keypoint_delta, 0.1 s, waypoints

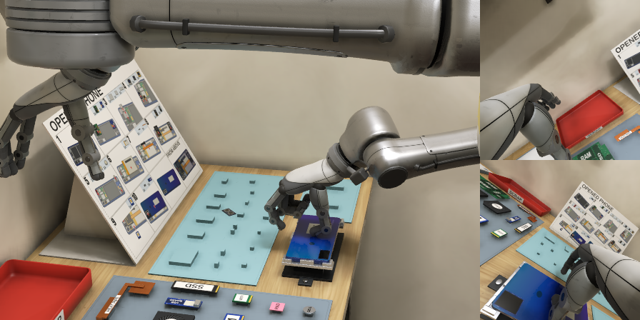R 89 689 1274, -9 100 2, -95 -9 28, 27, tips 15 21 123, 16 81 124, 7 47 80, -11 43 71. L -258 427 988, 0 100 0, 97 0 -23, 104, tips 9 10 133, 25 -112 135, 6 -113 135, -11 -113 131. Base. Camera 736, -1 39 92, 100 2 0

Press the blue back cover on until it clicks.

R501489500501500499493498503t499498503i500500500m500500500r500500500 L500500501499500499499499499 B500500500
